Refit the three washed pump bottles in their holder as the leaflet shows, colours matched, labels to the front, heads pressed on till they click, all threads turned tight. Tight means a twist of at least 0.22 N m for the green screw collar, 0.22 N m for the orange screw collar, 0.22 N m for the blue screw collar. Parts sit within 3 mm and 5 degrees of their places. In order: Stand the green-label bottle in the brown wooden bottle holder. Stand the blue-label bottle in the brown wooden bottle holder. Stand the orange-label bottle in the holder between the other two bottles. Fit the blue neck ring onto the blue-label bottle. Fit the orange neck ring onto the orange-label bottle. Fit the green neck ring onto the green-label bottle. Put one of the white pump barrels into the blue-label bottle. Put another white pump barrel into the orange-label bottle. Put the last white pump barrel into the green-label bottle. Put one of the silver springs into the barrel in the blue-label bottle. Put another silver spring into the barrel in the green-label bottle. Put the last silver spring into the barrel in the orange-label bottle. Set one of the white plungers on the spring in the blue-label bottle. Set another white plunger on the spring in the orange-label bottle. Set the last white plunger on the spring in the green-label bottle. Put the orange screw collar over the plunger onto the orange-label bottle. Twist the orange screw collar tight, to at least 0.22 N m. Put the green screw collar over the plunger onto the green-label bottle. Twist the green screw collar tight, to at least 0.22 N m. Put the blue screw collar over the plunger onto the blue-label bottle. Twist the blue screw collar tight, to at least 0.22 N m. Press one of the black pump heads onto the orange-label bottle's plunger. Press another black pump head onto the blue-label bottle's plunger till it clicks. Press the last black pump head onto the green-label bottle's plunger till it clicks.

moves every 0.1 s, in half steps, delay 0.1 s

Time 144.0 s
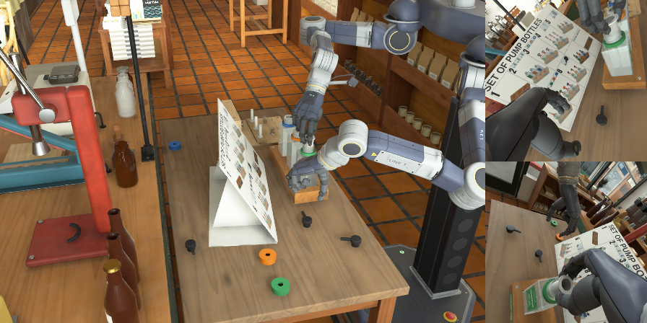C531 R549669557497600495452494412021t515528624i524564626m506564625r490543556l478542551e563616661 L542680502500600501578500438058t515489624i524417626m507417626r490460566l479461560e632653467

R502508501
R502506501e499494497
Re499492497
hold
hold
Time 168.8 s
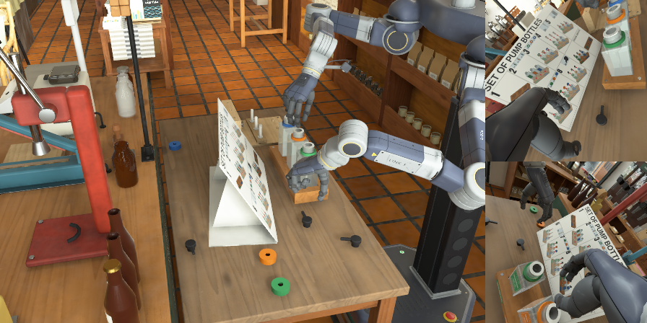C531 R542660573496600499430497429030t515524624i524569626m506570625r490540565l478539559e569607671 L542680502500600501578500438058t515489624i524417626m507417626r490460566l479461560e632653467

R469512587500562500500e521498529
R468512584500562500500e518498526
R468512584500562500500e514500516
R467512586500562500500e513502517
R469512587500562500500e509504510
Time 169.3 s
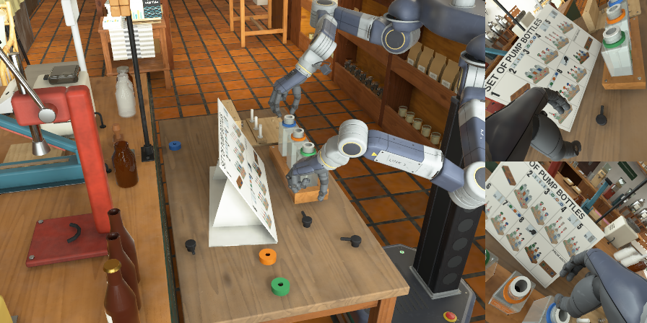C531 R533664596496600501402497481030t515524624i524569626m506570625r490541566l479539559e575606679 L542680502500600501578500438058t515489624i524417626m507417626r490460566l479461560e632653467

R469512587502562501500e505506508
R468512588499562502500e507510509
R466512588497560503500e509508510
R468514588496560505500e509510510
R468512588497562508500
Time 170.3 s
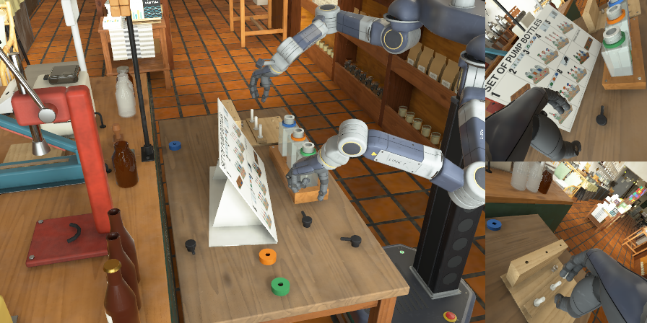C531 R513671646491600501446494584030t515524624i524569626m506570625r490541566l479539559e580613685 L542680503500600501578500438058t515489624i524417626m507417626r490460566l479461560e632653467

R470512585497562508500e488518487
R474520573495558507500e481522481
R478528560496554505500e479526475
R485538541498550506500e477530470
R493546525498548506500e474534465
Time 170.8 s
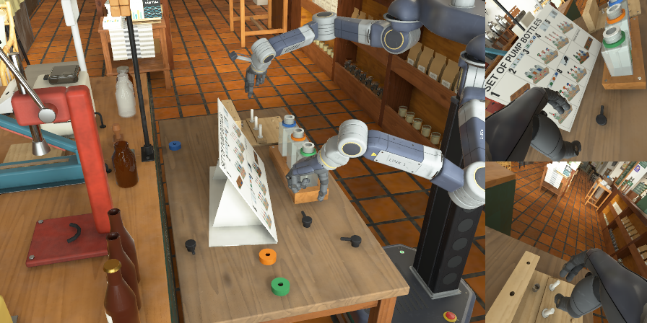C531 R505677667486599503501497600030t515524624i524569626m506570625r490541566l479539559e577619681 L542680503500600501578500438058t515489624i524417626m507417626r490460566l479461560e632653467

R498546512498538506500e479532469
R501538503499526504500
R502520501499514502500
hold
hold
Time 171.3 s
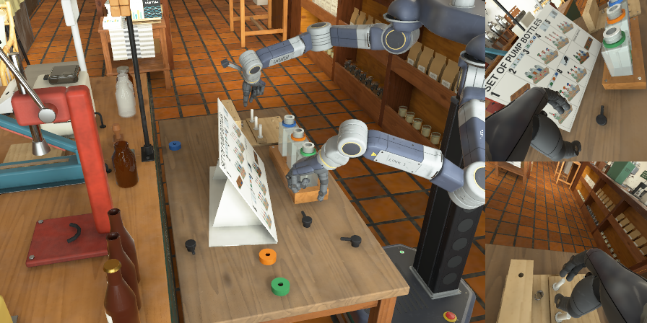C531 R503688671484599506532500595030t515524624i524569626m506570625r490541566l479539559e572626675 L541680502500600501578500438058t515489624i524417626m507417626r490460566l479461560e632653467

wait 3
R503498499
hold
R503498499
hold
hold
R505498498500488500500
R506496494500474500500
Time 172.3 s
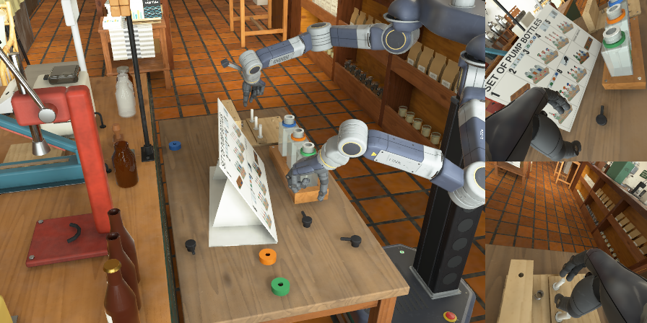C531 R503687671484599506532500595030t515524624i524569626m506570625r490541566l479539559e572626675 L542680502500600501578500438058t515489624i524417626m507417626r490460566l479461560e632653467

R509496493500462500500
R511496493500450500500e533488539
R512494491500444500500e539484544
R512494490500440500500e544486543
R511496487498438499500e546484542
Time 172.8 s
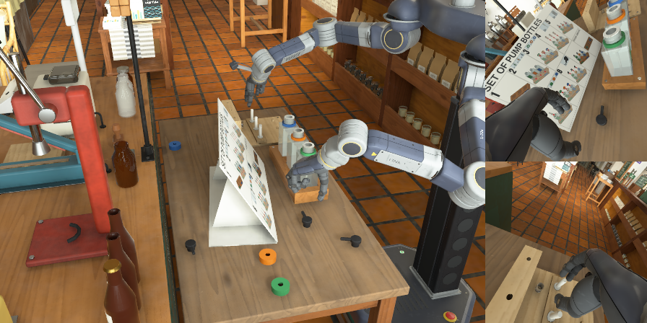C531 R505687668483599499493499600030t515524624i524569626m506570625r490541566l479539559e580623684 L542680503500600501578500438058t515489624i524417626m507417626r490460566l479461560e632653467

R511494487497438501500
R510494489499438502500
R510494489500438500500e550490533
R512496490500438500500e546486527
R511496487500438500500e544488524
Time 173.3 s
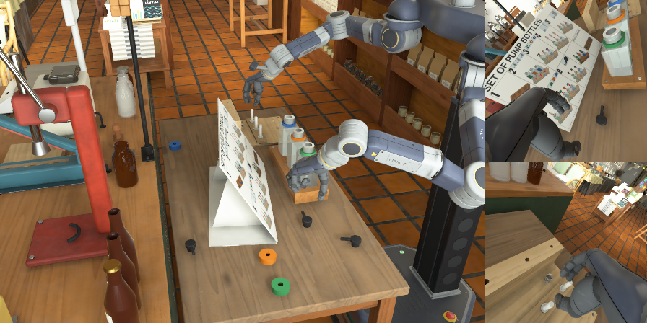C531 R508686665487599489437500578030t515524624i524569626m506570625r490541566l479539559e594620695 L542680503500600501578500438058t515489624i524417626m507417626r490460566l479461560e632652467

R511494487500438500500e541484521
R511494487500438500500e536482517
R510494489500436500500e529484513
R510496489498436499500e520486509
R510494489500438500500
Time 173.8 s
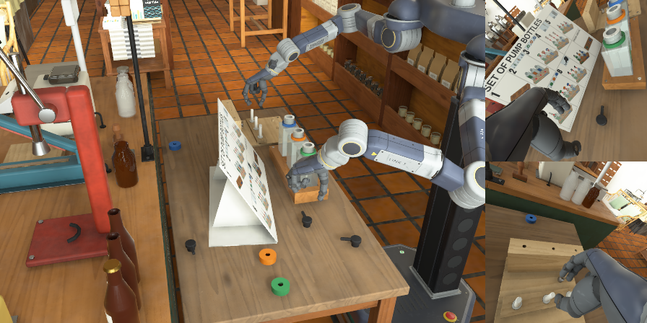C531 R511685661496599484404500529030t515524624i524569626m506570625r490541566l479539559e605615701 L542680503500600501578500438058t515489624i524417626m507417626r490460566l479461560e632652467

R509492486501438503500
R509492486502438507500
R512496485503438510500
R514496486504438512500e504546495
R514496486505438515500
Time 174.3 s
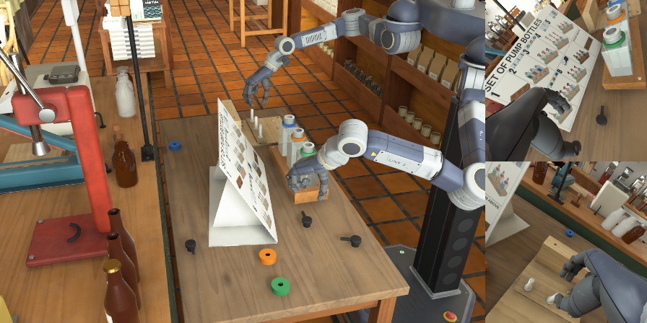C531 R513683657501599485404497471030t515524624i524569626m506570625r490541566l479539559e609622702 L542680503500600501578500438058t515489624i524417626m507417626r490460566l479461560e631653467

R514496486507438517500
R514496484506438519500
R514494486506440519500e485526488
R516496486507440517500e479516488
R514496486507440517500e475514487
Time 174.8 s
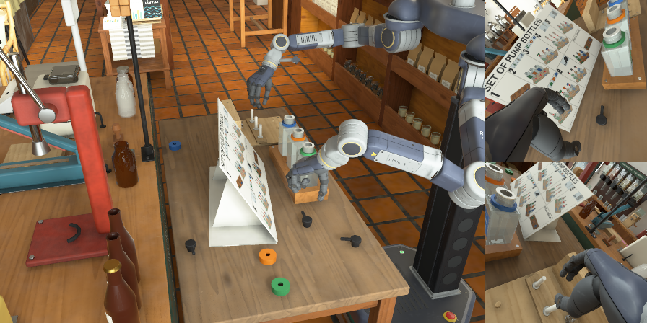C531 R516682654493599488438486423030t515524624i524569626m506570625r490541566l479539559e609633699 L542680503500600501578500438058t515489624i524417626m507417626r490460566l479461560e632653467

R513496488506440519500e471510485
R513496488506440519500e467502486
R514496486507440517500
R514494486507440517500
R513494488507440517500
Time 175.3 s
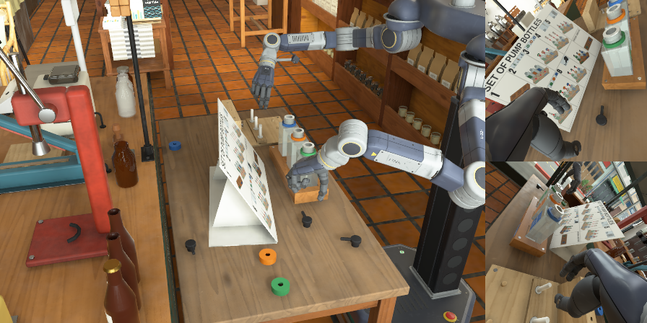C531 R519682651484598487487485402030t515524624i524569626m506570625r490541566l479539559e601635696 L542680503500600501578500438058t515489624i524417626m507417626r490460566l479461560e632653467

R513496488507440517500e459484483
R513496488507440517500
R512496490507444517500
R510496491505452515500
R509496493505462510500
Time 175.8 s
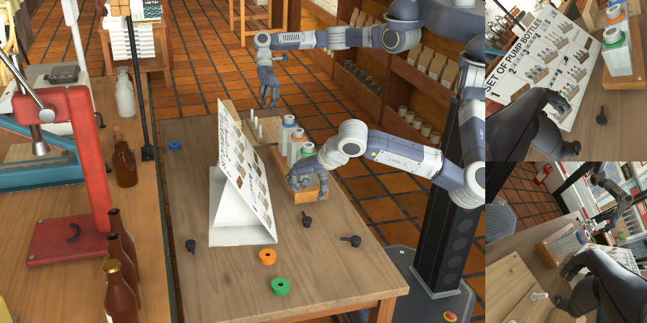C531 R522680647476595480549494413030t515524624i524569626m506570625r490541566l479539559e592632692 L542680503500600501578500438058t515489624i524417626m507417626r490460566l479461560e632653467

R506496494504472508500e483490489
R505498498501486504500e489490496
hold
hold
R503498499
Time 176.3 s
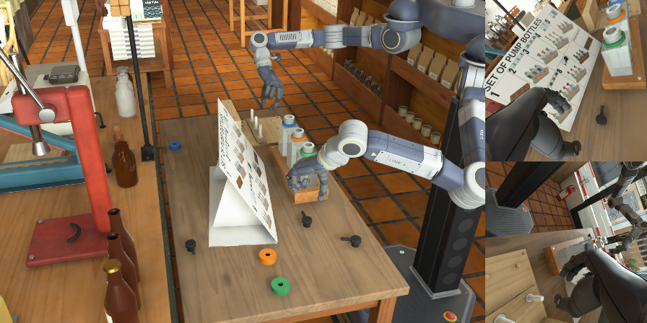C531 R523680645474594477567500425030t515524624i524569626m506570625r490541566l479540559e589630690 L542680502500600501578500438058t515489624i524417626m507417626r490460566l479461560e632653467

B501499500
B505493500
B513481500
B522469499
B528460499
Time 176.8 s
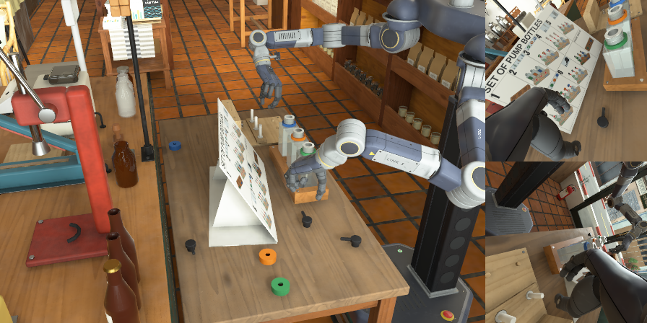C531 R522679646474594477566500425030t515524624i524569626m506570625r490541566l479539559e586630693 L540680503500600501578501438058t515489624i524417626m507417626r490460566l479461560e628653470

B530455499
B530456499
B526463499
B519473499
B510486500
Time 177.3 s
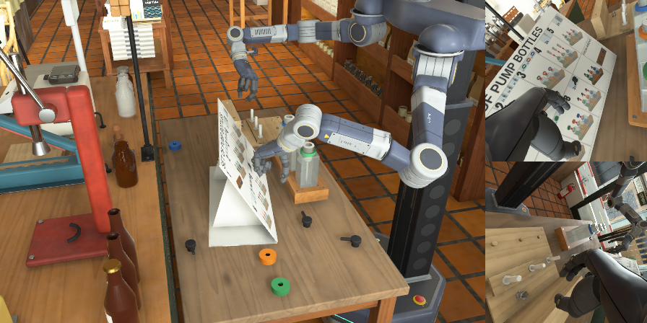C531 R499681669475594477566499425030t515524624i524569626m506570625r490541566l479539559e566630712 L517680526500600500578500438058t515489624i524417626m507417626r490460566l479461560e608653490

hold
hold
hold
hold
hold
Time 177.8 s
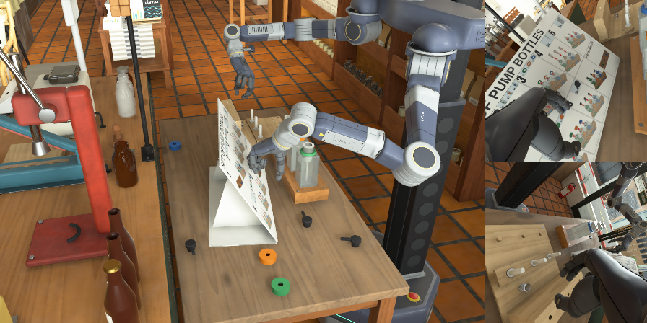C531 R497679670474594477566500425030t515524624i524569626m506570625r490541566l479539559e563630715 L516679527500600501578501438058t515489624i524417626m507417626r490460566l479461560e605653492

hold
hold
hold
hold
hold
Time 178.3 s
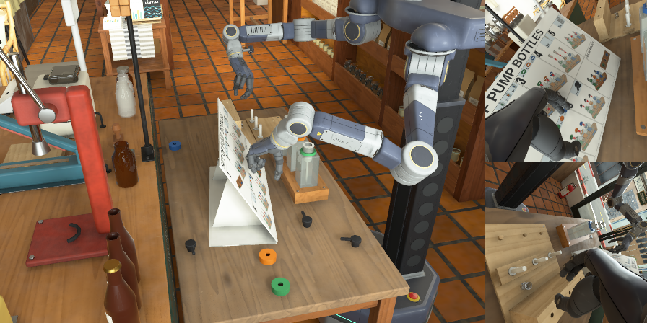C531 R497680671474594477566499425030t515524624i524569626m506570625r490541566l479540559e563630715 L515680528500600501578500438058t515489624i524417626m507417626r490460566l479461560e605653492

R502516501
R502534501
R503552499
R504562499
R506568502e498526489
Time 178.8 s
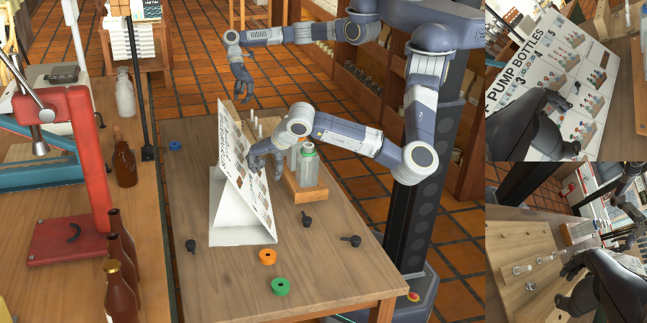C531 R497687671474594477566499425030t515524624i524569626m506570625r490541566l479539559e563634714 L515680528500600501578500438058t515489624i524417626m507417626r490460566l479461560e605653492

R504568501e496522488
R504562499
R503552499502500501500
R502538501
R502526501
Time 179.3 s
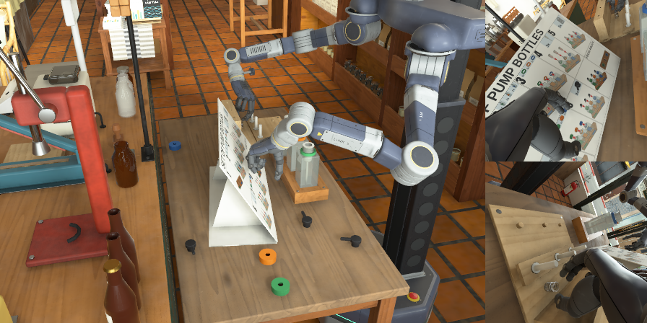C531 R497705671475594477566500425030t515524624i524569626m506570625r490541566l479540559e563641711 L515680528500600501578500438058t515489624i524417626m507417626r490460566l479461560e605653492

R504514501
hold
R503498499
hold
Rt500503500i500495500m500495500
Rt500511500i500494500m500489500
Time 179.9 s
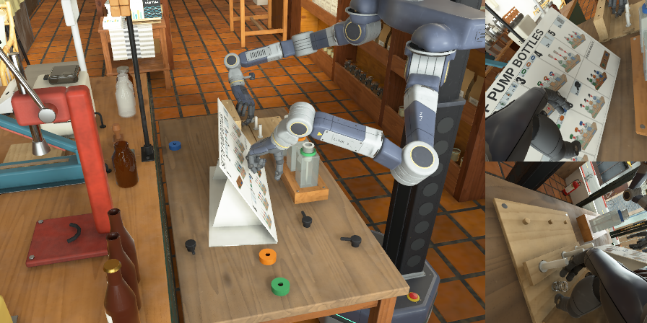C531 R497709671474594478566500425030t515524624i524569626m506570625r490541566l479540559e563643710 L515680528500600501578500438058t515489624i524417626m507417626r490460566l479461560e605653492

R500498500i500494500m500494500
Rt500504500i500494499m500494499
Rt500503500i500495500
Rt500502499i499498499r500500499
Rt501508497i499498499m500497499r500500497l500500498
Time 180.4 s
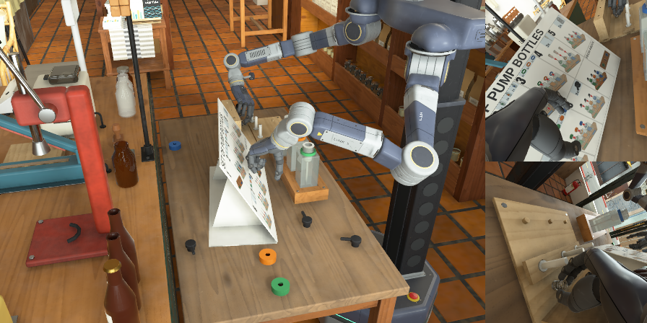C531 R497709671474594477566500425014t515532624i524562625m506561625r490541566l479539559e563643710 L515680528500600501578500438058t515489624i524417626m507417626r490460566l479461560e605653492

Rt501511496i499497498m500496498
Ri499496499r500500497l501500497
Ri499495499m499495498r500500497
R503494499r500500497l501500498
R503474499t500508498i499494498r500500497l500500498
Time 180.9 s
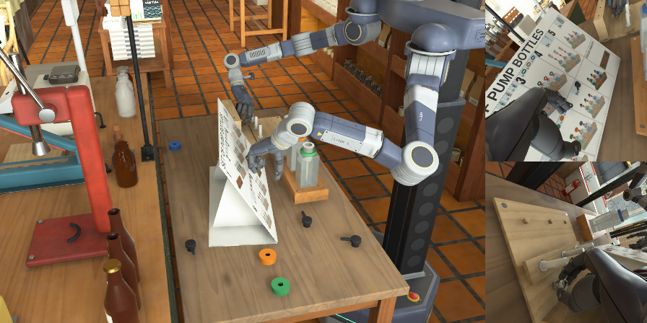C531 R497709671474594478566500425011t516535623i524562625m506560625r490540562l479540556e563643710 L515680528500600501578500438058t515489624i524417626m507417626r490460566l479461560e605653492

R502446501m500495498r500500497l500500498e500474513
R502416501e500460519
R503396499i499496499r500501497l500501498e500456519
R506390496e498454516
R509394486500498500500e500456513
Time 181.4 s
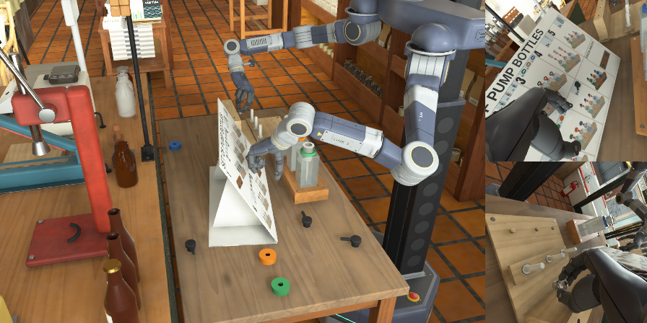C531 R497692671474594478566500425011t515534624i523561625m506559625r491540559l479540553e564635714 L515680528500600501578500438058t515489624i524417626m507417626r490460566l479461560e605653492

R519418466500496500500t501509497r499501499l500501499e499468508
R530442445498494499500e501484504
R544462418498494499500e501494503
R554474398500496500500t500509497i500495498r500501499e498498499
R560478388500496500500e490504492
